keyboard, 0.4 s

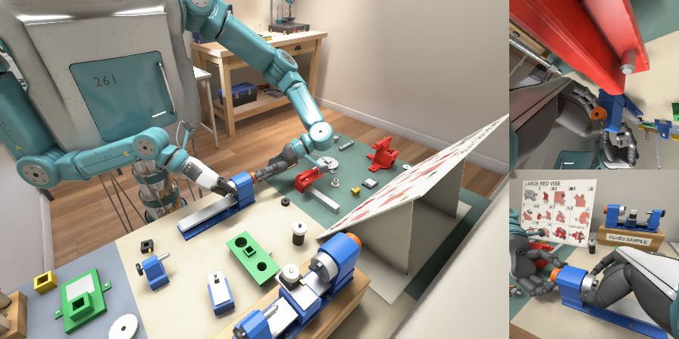R -82 427 483, 52 77 37, 58 1 -82, 20, tips 16 23 124, 18 70 125, 6 45 63. L -11 433 533, -80 0 -60, 41 -74 -54, 25, tips 15 -28 124, 24 -67 125, 6 -68 125. Base. Camera 503, -2 61 80, 100 3 0

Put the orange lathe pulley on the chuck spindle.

R> x15 L> w1 k32 l23 x2 thumb 1 4 2 index 1 -2 1 middle 0 -3 1
